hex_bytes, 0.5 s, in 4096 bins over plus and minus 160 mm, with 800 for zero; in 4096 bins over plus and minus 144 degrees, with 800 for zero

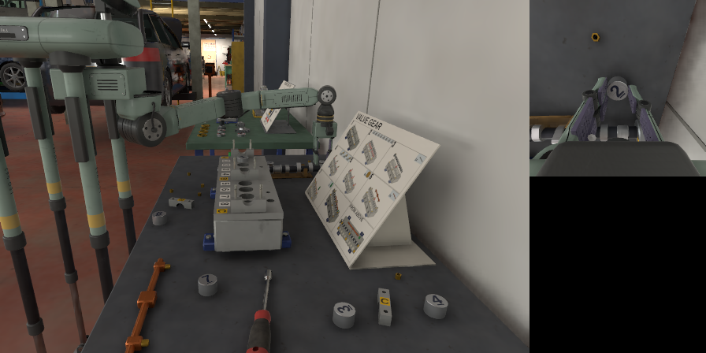R 231 380 1311, 0 100 0, 100 0 10, 33. Base. Camera 418, 1 33 94, 100 -2 0

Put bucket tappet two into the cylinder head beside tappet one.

5AE5833D9800800800C70800800800
